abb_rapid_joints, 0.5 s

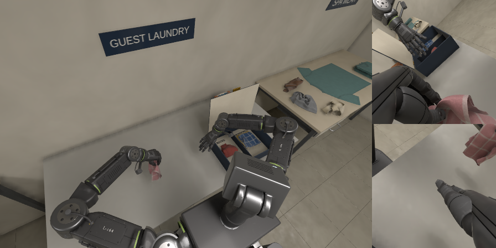R joints 110 62 -120 111 108 -63 -49, 439 -254 235, 0 -34 -94, 0 94 -34, 24, tips 47 88 62, 23 121 81, 3 129 85, -15 120 84, -33 103 71. L joints 105 53 -111 111 124 -47 -48, 449 112 278, 0 -6 -100, -1 100 -6, 0, tips 12 -30 104, 18 -44 106, 4 -41 106, -10 -39 103, -23 -39 92. Torso joints 803. Base. Camera 29 197 1116, 55 -32 -77, -46 -89 5
T_ROB_R: MoveAbsJ [110.1,61.5,-120.2,110.8,107.8,-63.4,-48.7], vmax, fine, tool0;
T_ROB_R: g_MoveTo 24.2;
T_ROB_R: Set_thumb [47.0,87.8,61.6];
T_ROB_R: Set_index [22.7,120.6,81.2];
T_ROB_R: Set_middle [3.3,128.6,85.5];
T_ROB_R: Set_ring [-14.7,120.0,84.3];
T_ROB_R: Set_little [-33.3,102.8,71.4];
T_ROB_L: MoveAbsJ [104.6,52.9,-110.9,110.6,124.4,-47.3,-48.2], vmax, fine, tool0;
T_ROB_L: g_MoveTo 0.0;
T_ROB_L: Set_thumb [12.5,-30.1,104.3];
T_ROB_L: Set_index [17.8,-43.7,105.6];
T_ROB_L: Set_middle [3.6,-41.4,105.8];
T_ROB_L: Set_ring [-10.4,-38.7,102.6];
T_ROB_L: Set_little [-22.8,-39.4,91.9];
Set_torso [803.4];
Set_base [0.0,0.0,0.0];

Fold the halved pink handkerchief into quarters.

T_ROB_R: MoveAbsJ [106.6,56.7,-120.5,112.2,104.5,-58.3,-42.7], vmax, fine, tool0;
T_ROB_R: g_MoveTo 24.6;
T_ROB_R: Set_thumb [48.1,87.4,62.2];
T_ROB_R: Set_index [22.6,120.0,81.7];
T_ROB_R: Set_middle [3.3,128.7,85.3];
T_ROB_R: Set_ring [-14.5,121.4,82.1];
T_ROB_R: Set_little [-33.3,102.9,71.2];
T_ROB_L: MoveAbsJ [98.8,51.4,-114.4,109.5,121.5,-40.8,-51.6], vmax, fine, tool0;
T_ROB_L: Set_thumb [14.0,-41.6,100.4];
T_ROB_L: Set_index [17.0,-36.7,102.8];
T_ROB_L: Set_middle [3.8,-38.4,103.8];
T_ROB_L: Set_ring [-10.4,-38.5,102.5];
T_ROB_L: Set_little [-22.7,-39.4,91.9];
Set_torso [800.9];
Set_base [0.0,0.1,0.0];
